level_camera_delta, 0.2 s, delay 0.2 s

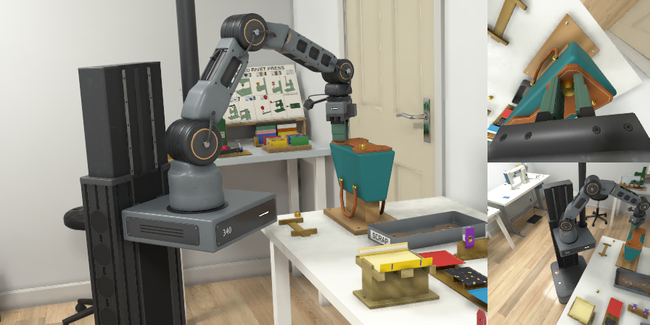R 264 305 2007, 1 100 0, 40 0 91, 18. Base. Camera 543, -1 18 98, 100 6 0

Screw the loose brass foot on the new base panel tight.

R500500500500539500483 B500500500
